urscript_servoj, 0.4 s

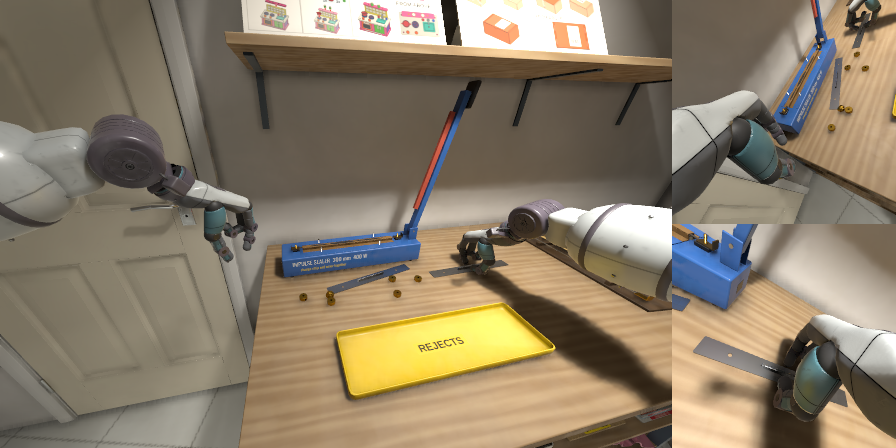R joints 125 46 -94 78 83 -49 17, 943 -257 6, -3 4 -100, 94 33 -2, 8, tips 24 38 133, 26 79 135, 9 54 90. L joints -22 99 73 127 84 -67 33, 627 341 180, 0 -1 -100, -96 27 0, 14, tips 21 -34 153, 23 -83 154, 8 -54 93. Torso joints 288. Base. Head 14 26. Camera 265 22 449, 87 22 -44, 24 -97 0
servoj([2.1811, 0.7975, -1.6488, 1.3655, 1.4454, -0.8638, 0.3006]) # right
rq_move(238) # right
set_thumb([0.024, 0.038, 0.133]) # right
set_index([0.026, 0.079, 0.135]) # right
set_middle([0.009, 0.054, 0.090]) # right
servoj([-0.3763, 1.7215, 1.2694, 2.2107, 1.4652, -1.1703, 0.5681]) # left
rq_move(225) # left
set_thumb([0.021, -0.034, 0.153]) # left
set_index([0.023, -0.083, 0.154]) # left
set_middle([0.008, -0.054, 0.093]) # left
set_torso([0.288])
set_base([0.000, 0.000, 0.0000])
set_head([0.2427, 0.4527])

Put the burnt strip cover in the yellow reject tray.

servoj([2.1999, 0.7988, -1.6356, 1.3775, 1.4475, -0.8934, 0.3087]) # right
rq_move(237) # right
set_thumb([0.024, 0.037, 0.133]) # right
set_middle([0.009, 0.054, 0.093]) # right
servoj([-0.3762, 1.7207, 1.2695, 2.2110, 1.4654, -1.1703, 0.5677]) # left
set_thumb([0.022, -0.035, 0.153]) # left
set_base([0.000, 0.000, 0.0002])
